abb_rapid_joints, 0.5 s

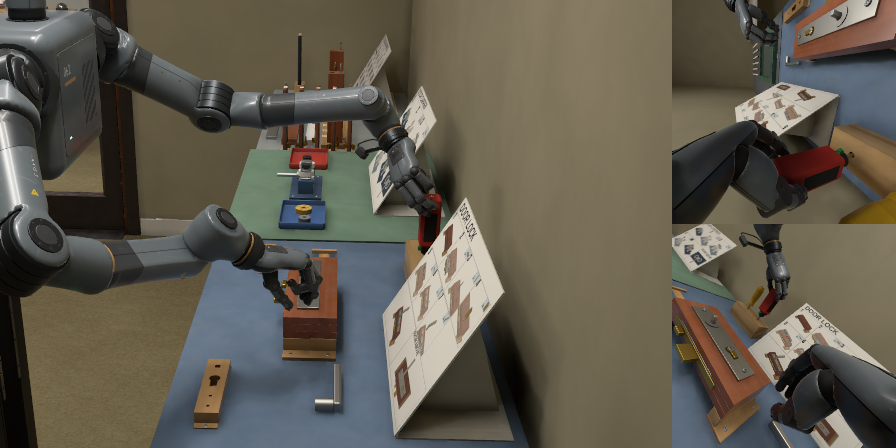R joints 21 58 -63 117 -7 -39 68, 514 -95 136, 25 12 -96, 86 42 28, 16, tips 17 31 124, 25 63 125, 6 63 125, -13 40 66. L joints 46 30 -18 60 76 -61 -112, 773 216 214, 71 -4 -70, 16 98 10, 39, tips 26 -19 124, 26 -76 125, 6 -72 125, -14 -43 57. Torso joints 798. Base. Camera 586 -1481 826, 0 93 -37, 100 1 3
T_ROB_R: MoveAbsJ [21.2,57.5,-63.2,116.6,-6.5,-38.6,67.9], vmax, fine, tool0;
T_ROB_R: g_MoveTo 15.8;
T_ROB_R: Set_thumb [16.7,30.7,123.8];
T_ROB_R: Set_index [25.0,63.0,124.7];
T_ROB_R: Set_middle [5.6,62.9,124.8];
T_ROB_R: Set_ring [-13.1,40.1,66.2];
T_ROB_L: MoveAbsJ [46.3,30.1,-17.6,59.5,75.7,-61.1,-112.3], vmax, fine, tool0;
T_ROB_L: g_MoveTo 38.8;
T_ROB_L: Set_thumb [26.0,-18.6,123.6];
T_ROB_L: Set_index [26.1,-75.7,125.2];
T_ROB_L: Set_middle [5.6,-72.2,124.7];
T_ROB_L: Set_ring [-13.6,-43.2,56.7];
Set_torso [798.4];
Set_base [0.0,0.0,0.0];

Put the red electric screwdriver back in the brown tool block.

T_ROB_R: g_MoveTo 16.1;
T_ROB_R: Set_thumb [16.8,30.5,123.8];
T_ROB_R: Set_index [24.6,63.2,124.7];
T_ROB_R: Set_ring [-13.1,40.2,66.3];
T_ROB_L: MoveAbsJ [46.3,30.2,-17.6,59.6,75.6,-61.1,-112.2], vmax, fine, tool0;
T_ROB_L: g_MoveTo 60.9;
T_ROB_L: Set_thumb [18.7,-7.7,123.6];
T_ROB_L: Set_index [27.2,-86.5,125.2];
T_ROB_L: Set_middle [5.6,-85.4,124.8];
T_ROB_L: Set_ring [-13.6,-42.2,61.7];
